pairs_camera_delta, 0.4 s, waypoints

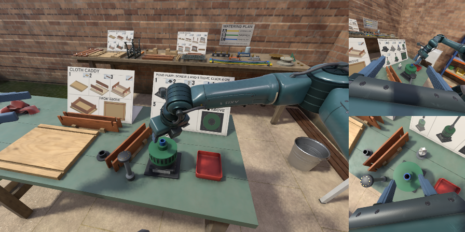R -36 69 519, -23 52 83, 84 -32 43, 60. L -399 -28 375, 89 -21 41, 46 51 -73, 110. Base. Camera 1339, 0 -81 -59

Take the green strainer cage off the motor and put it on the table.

R: position x=-6 y=+37 z=+37 rotation rx=-0.1 ry=+0.1 rz=-0.1
